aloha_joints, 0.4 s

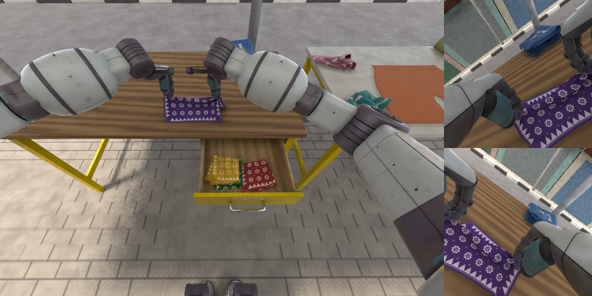R joints 88 23 -68 92 34 -82 60, 819 30 905, -1 0 -100, 100 4 -1, 0, tips 22 56 150, 29 68 153, 6 69 153. L joints 92 50 -75 99 46 -65 52, 820 236 906, 0 1 -100, -100 2 0, 0, tips 21 -57 150, 31 -68 154, 7 -64 151. Torso joints 460. Base. Head 0 56. Camera 197 0 1407, 56 0 -83, 0 -100 0
[1.607, 0.874, -1.308, 1.726, 0.807, -1.130, 0.916, 0.00, 0.021, -0.057, 0.150, 0.031, -0.068, 0.154, 0.007, -0.064, 0.151, 1.527, 0.400, -1.190, 1.610, 0.586, -1.424, 1.040, 0.00, 0.022, 0.056, 0.150, 0.029, 0.068, 0.153, 0.006, 0.069, 0.153, 0.460, 0.000, 0.000, 0.000, 0.001, 0.976]

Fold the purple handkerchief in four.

[1.631, 0.888, -1.289, 1.758, 0.835, -1.171, 0.909, 0.00, 0.025, -0.073, 0.143, 0.029, -0.052, 0.148, 0.006, -0.062, 0.151, 1.556, 0.406, -1.181, 1.641, 0.616, -1.464, 1.043, 0.00, 0.025, 0.071, 0.143, 0.029, 0.055, 0.148, 0.006, 0.064, 0.151, 0.461, 0.000, 0.000, 0.000, 0.001, 0.975]
